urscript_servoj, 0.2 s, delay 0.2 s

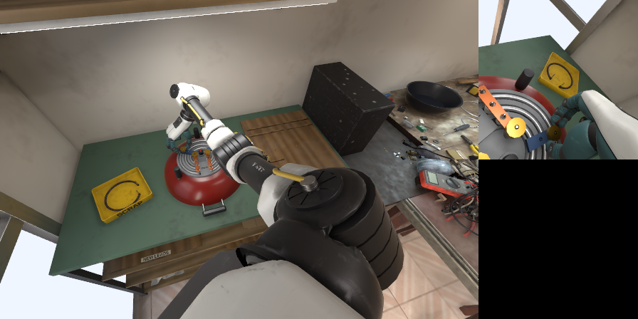R joints 47 23 51 52 -94 -79, 564 -343 130, 0 0 -100, 35 94 0, 28, tips 15 26 124, 24 68 126, 7 68 125, -10 40 66, -21 39 60. Torso joints 455. Base. Head -51 51. Camera 41 -64 732, 40 -49 -78, -78 -63 0
servoj([0.8139, 0.3998, 0.8982, 0.9144, -1.6401, -1.3802])
rq_move(181)
set_thumb([0.015, 0.026, 0.124])
set_index([0.024, 0.068, 0.126])
set_middle([0.007, 0.068, 0.125])
set_ring([-0.010, 0.040, 0.066])
set_little([-0.021, 0.039, 0.060])
set_torso([0.455])
set_base([0.000, 0.000, 0.0000])
set_head([-0.8902, 0.8883])

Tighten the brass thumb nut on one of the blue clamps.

servoj([0.8166, 0.3986, 0.8933, 0.9108, -1.6387, -1.3789])
rq_move(208)
set_thumb([0.015, 0.031, 0.124])
set_index([0.024, 0.062, 0.126])
set_middle([0.007, 0.063, 0.125])
set_base([0.000, 0.000, 0.0001])
